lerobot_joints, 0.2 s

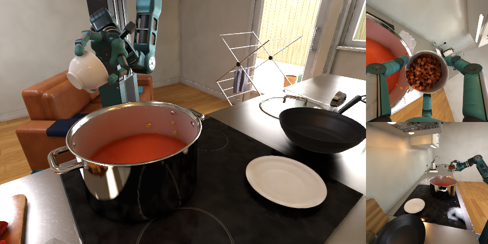R joints 102 14 122 44 -88 51, 71 -530 297, -3 -95 -30, -92 -9 37, 80, tips 0 -52 152, 40 23 152, -40 23 152. Torso joints 832. Camera 370 -1003 420, -14 88 -46, 99 16 -1
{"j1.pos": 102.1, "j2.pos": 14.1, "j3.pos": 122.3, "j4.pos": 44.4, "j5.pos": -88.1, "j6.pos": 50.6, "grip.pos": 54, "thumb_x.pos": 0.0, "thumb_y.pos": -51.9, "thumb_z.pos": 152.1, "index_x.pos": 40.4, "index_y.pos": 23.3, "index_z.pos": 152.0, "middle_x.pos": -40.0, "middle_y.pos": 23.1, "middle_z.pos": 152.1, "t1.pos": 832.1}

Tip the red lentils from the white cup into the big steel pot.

{"j1.pos": 102.0, "j2.pos": 10.0, "j3.pos": 123.1, "j4.pos": 44.4, "j5.pos": -81.8, "j6.pos": 41.6, "grip.pos": 44, "thumb_x.pos": 0.0, "thumb_y.pos": -28.9, "thumb_z.pos": 148.1, "index_x.pos": 8.6, "index_y.pos": 4.4, "index_z.pos": 141.0, "middle_x.pos": -8.0, "middle_y.pos": 5.1, "middle_z.pos": 141.1, "t1.pos": 832.1}
